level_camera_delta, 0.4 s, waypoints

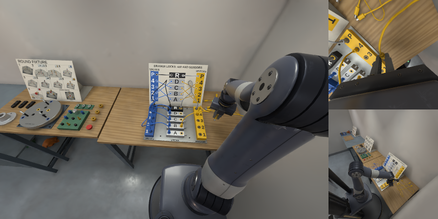R 304 532 381, 4 100 5, 87 -1 -49, 13. Base. Camera 662, 0 78 63, 100 0 0

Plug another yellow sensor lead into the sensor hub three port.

R476504489529455490487 B500500500
